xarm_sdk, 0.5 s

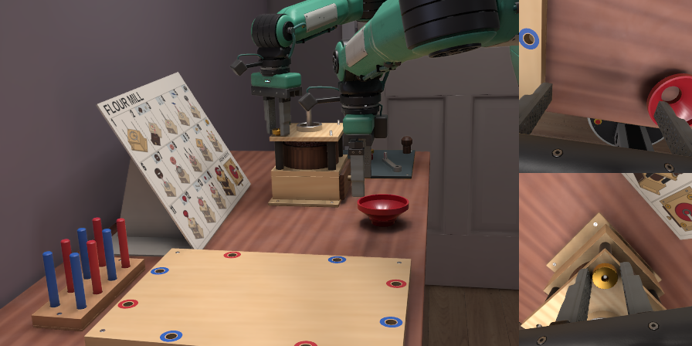R 633 -7 964, 0 0 -100, 83 -56 0, 32. L 428 249 925, 0 0 -100, -1 -100 0, 110. Base. Camera 317 1379 1253, 24 -93 -26, -97 -24 -6
right.set_servo_cartesian([632.8, -7.2, 963.8, -179.9, -0.1, 56.1])
right.set_gripper_position(245)
left.set_servo_cartesian([428.3, 249.1, 925.3, 179.9, 0.2, -0.6])
left.set_gripper_position(850)
base.move(0.0, 0.0, 0.0)

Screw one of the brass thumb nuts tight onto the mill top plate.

right.set_servo_cartesian([632.5, -8.0, 963.8, -179.9, 0.0, 42.2])
right.set_gripper_position(0)
left.set_servo_cartesian([428.3, 249.2, 925.0, 180.0, 0.2, -0.6])
base.move(0.1, 0.0, 0.0)
